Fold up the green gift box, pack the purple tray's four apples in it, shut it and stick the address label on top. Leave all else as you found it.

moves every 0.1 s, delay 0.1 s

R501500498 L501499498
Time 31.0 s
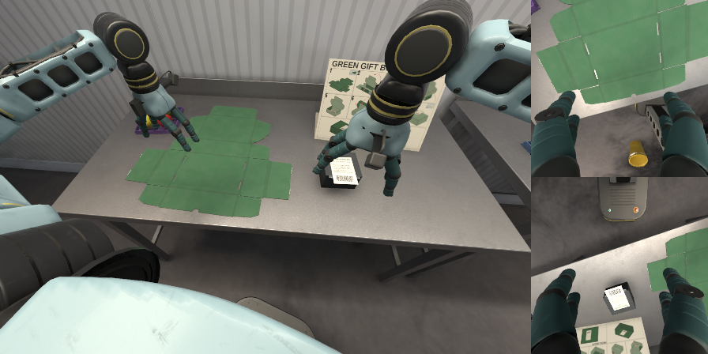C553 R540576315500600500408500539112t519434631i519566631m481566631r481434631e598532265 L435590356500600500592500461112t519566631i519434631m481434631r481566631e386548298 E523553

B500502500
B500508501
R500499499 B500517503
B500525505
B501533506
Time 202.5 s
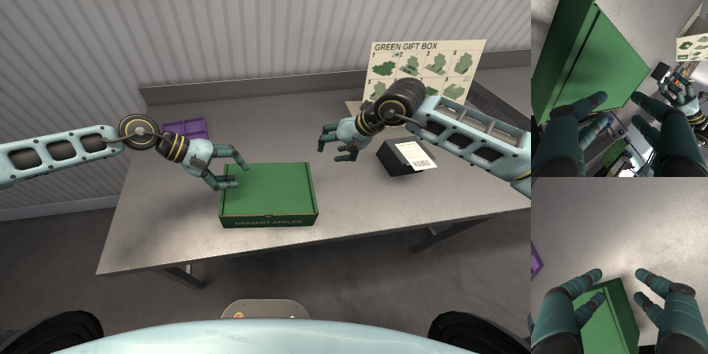C554 R549606355474590536586539467043t519470631i519529631m481528631r481471631e611560280 L479602333575565506556432548029t519522631i519477631m481476632r481525631e381552278 E500554

R584503480510525512500t500504499i500494499m500494499r500506499 L496509520527522514500t500494500i500506500m500506500r500495500
R583503480511525513500t500501500i500500501m500499500r500501500 Lt500494500i500506500m500506500r500495500
R582503481511525514500t500505499i500493499m500493499r500507499 Lt500494500i500506500m500506500r500495500
R582504481511525516500t500504500i500498500m500499500r500501500 Lt500495500i500506500m500506500r500495500
R582504482512525518500t500506499i500491498m500492498r500509498e500481446 Li500506500m500506500r500495500
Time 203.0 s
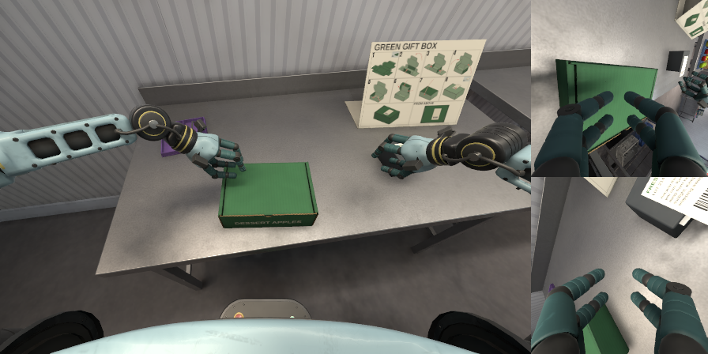C554 R585607347476577559559560446033t519474631i519523631m481523630r481477631e624552246 L478605339566574510573433511011t519513631i519485632m481485632r481518631e384552284 E500554

R583504483513525519500t500503501i500498501m500499501r500502501 Lr500495500e502496501
R584502485514525521500t500503499i500495499m500495499r500505499 Lr500495500
R580502486514523521500t500510497i500485495m500485495r500515495 Lt500498499i500502499m500503499r500499499
R556501490510516515500t500501501i500502501m500502501r500498501 Lt500499500i500500499m500501500r500497500
R527500495t500498502
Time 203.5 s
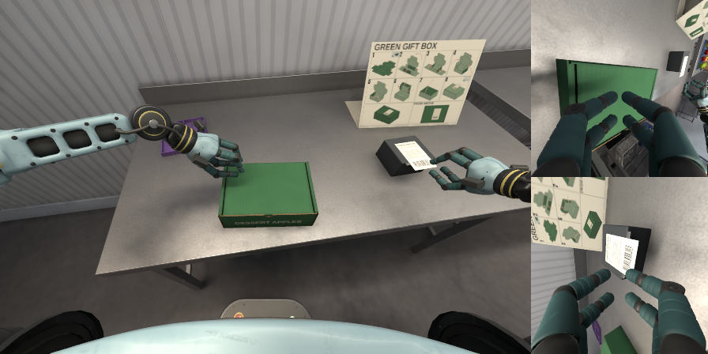C554 R621608341481556581517583447013t519483629i519513628m481513628r481488628e623548227 L478605339566574510573433511003t519510631i519490631m481490631r481512631e384550284 E500554

R506500498502503502500
Ri500504501m500504501
R498499499500500500500t500499500
hold
L500499499
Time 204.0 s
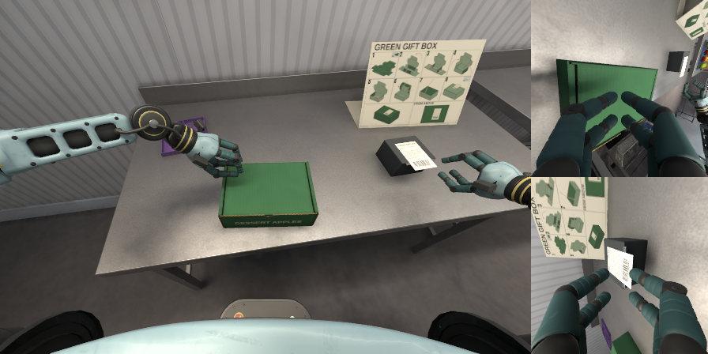C554 R625608340482553583511585448025t519479631i519521631m481521631r481479631e623551224 L478605339566574510573433511004t519510631i519490631m481490632r481510631e385550284 E500554

R498502499t500501500i500499500m500499500r500502500
R495517500500502500500t500505498i500493498m500493498r500507498
R491532503500503500500t500505500i500496500m500495500r500504500
R490535512t500504499i500495499m500495499r500505499
R492527521t500502501i500497501m500498501r500502501
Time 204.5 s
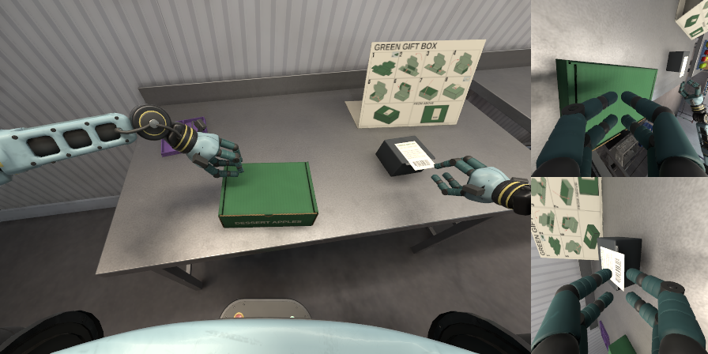C554 R624616341483553583510585448017t519483631i519517630m481516630r481484631e623552226 L478605339566574510573433511004t519510631i519490631m481490632r481510631e385550284 E500554

R494514526t500502499i500497499m500497499r500504499
R495505524500501499500t500506498i500491497m500491497r500509497
R496501516t500504500i500496500m500496500r500504500
Rr500502501
Rt500501502i500499502m500499502r500501502
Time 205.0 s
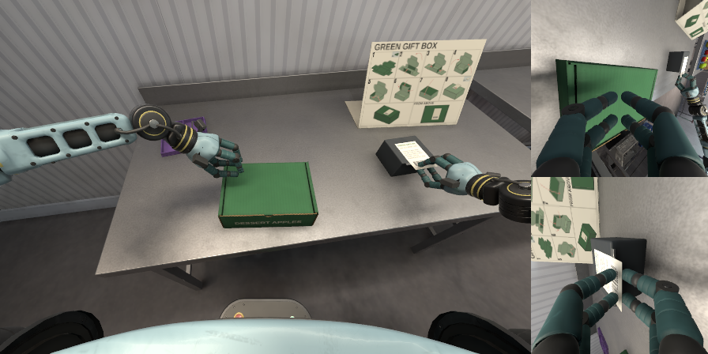C554 R621621351484553583510585448005t519489630i519510630m481510629r481490630e625555237 L478605339566574510573433511004t519510631i519490631m481490632r481510631e385550284 E500554

Rt500503501i500498501m500498501r500503501
Rt500504500i500496500m500497500r500504500
Rt500505500i500496500m500496500r500505500
Rt500501500i500499500m500499500r500501500
Rt500505498i500492497m500493497r500508496
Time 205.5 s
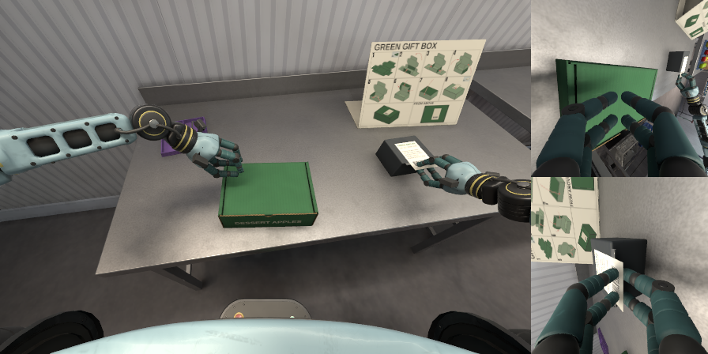C554 R621621351485553583510585448000t519492632i519509631m481509631r481492632e625555238 L478605339566574510573433511004t519510631i519490631m481490632r481510631e385550284 E500554

Rt500509495i500485492m500486493r500515492
R499497499t500512493i500481489m500481490r500520489
R499489499t500511494i500482490m500483491
R500478497i500483491
R500463495i500484492m500485492
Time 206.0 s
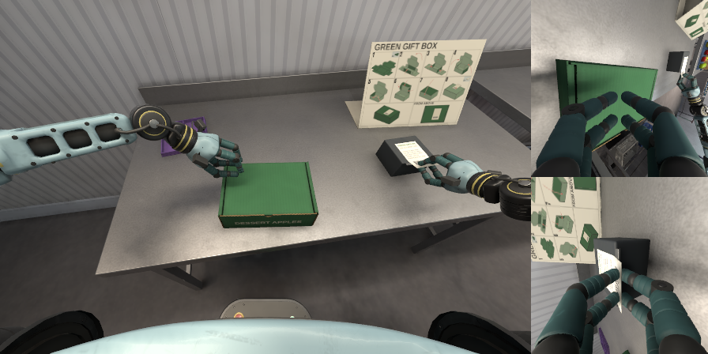C554 R621619351485553584510585448000t519494630i519505630m481506630r481494631e625554237 L478605339566574510573433511004t519510631i519490631m481490632r481510631e384550284 E500554

R501448492i500485492e499486480
R501436490
R501434490
R500453492
R500476496
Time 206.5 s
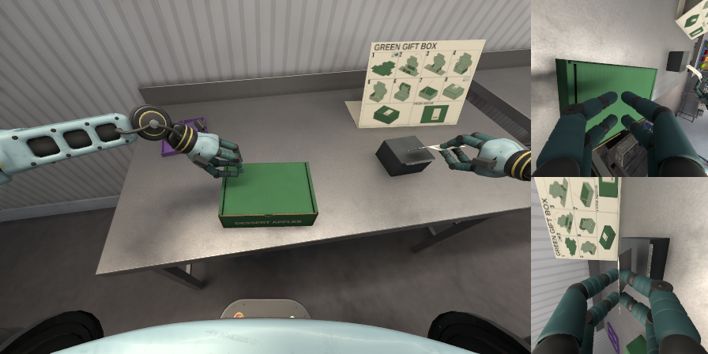C554 R622594348485553583510585448000t519494630i519505630m481505630r481494630e623547227 L478605339567574510573433511004t519510631i519490631m481490632r481510631e385550284 E500554

hold
hold
hold
hold
hold
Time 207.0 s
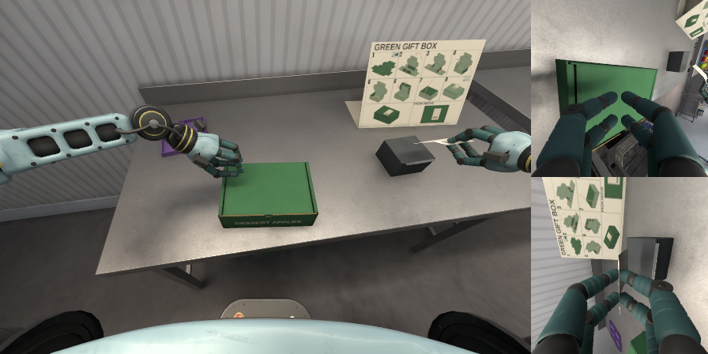C554 R622592347485553583510585448000t519494630i519505630m481505630r481494630e623547227 L478605339566574510573433511004t519510631i519490631m481490632r481510631e384550284 E500554

R498499499
R497499499
hold
hold
hold
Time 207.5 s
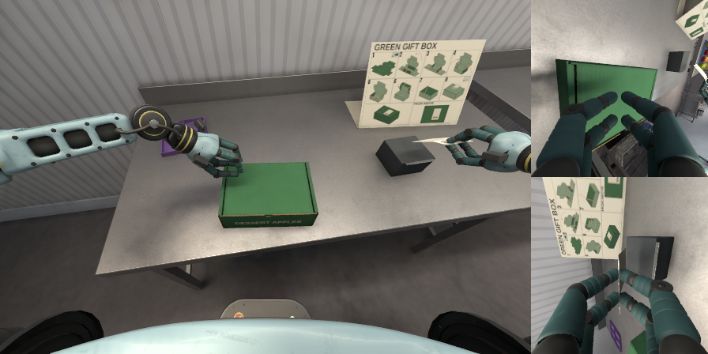C554 R622592347485553583510585448000t519494630i519505630m481505630r481494630e623547227 L478605339566574510573433511004t519510631i519490631m481490632r481510631e385550284 E500554

B499500500
B493495501
B481487503
B467479505
L503497494501500501500 B458473507
B454470507
